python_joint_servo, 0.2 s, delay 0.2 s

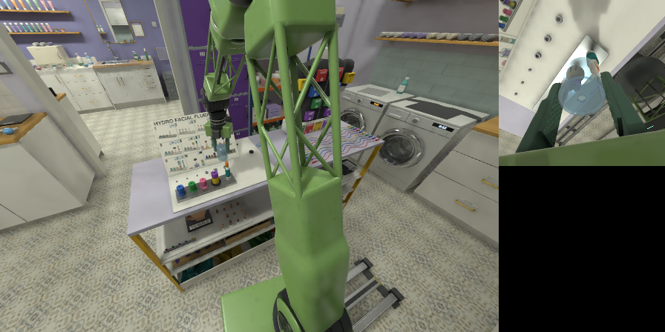R joints -11 20 115 -1 44 39, 685 121 1043, 1 -1 -100, -47 -89 0, 49. Torso joints 564. Base. Head -16 40. Camera 22 172 1495, 74 -21 -64, -27 -96 0
arm.servo_j([-0.194, 0.344, 2.014, -0.010, 0.776, 0.685])
arm.gripper.move(0.049)
torso.move(0.564)
base.move(0.000, 0.000, 0.000)
head.move(-0.273, 0.697)

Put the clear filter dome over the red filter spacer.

arm.servo_j([-0.279, 0.340, 2.060, 0.001, 0.733, 0.627])
arm.gripper.move(0.046)
head.move(-0.274, 0.697)
